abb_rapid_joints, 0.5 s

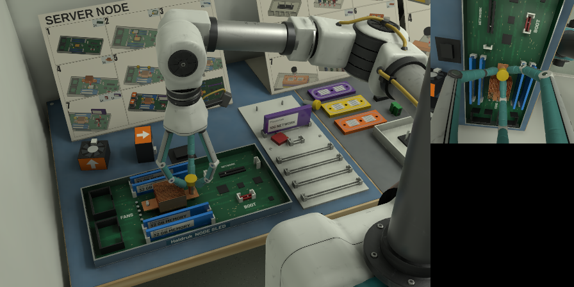R joints 92 13 -80 93 -93 99 101, 465 90 906, 0 0 -100, -93 36 0, 20, tips 0 -16 199, 15 8 200, -13 10 199. Torso joints 273. Camera -167 242 1575, 71 -23 -66, -33 -94 -2
MoveAbsJ [92.5,13.3,-80.3,93.4,-92.9,99.0,100.7], vmax, fine, tool0;
g_MoveTo 20.0;
Set_thumb [0.0,-15.9,198.6];
Set_index [14.9,8.0,199.7];
Set_middle [-13.2,9.9,198.7];
Set_torso [273.4];

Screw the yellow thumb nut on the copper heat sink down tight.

MoveAbsJ [91.6,13.0,-79.2,93.2,-93.9,99.9,161.1], vmax, fine, tool0;
g_MoveTo 5.5;
Set_thumb [0.0,-4.3,194.8];
Set_index [-6.1,-1.0,191.7];
Set_middle [0.8,-2.1,192.8];
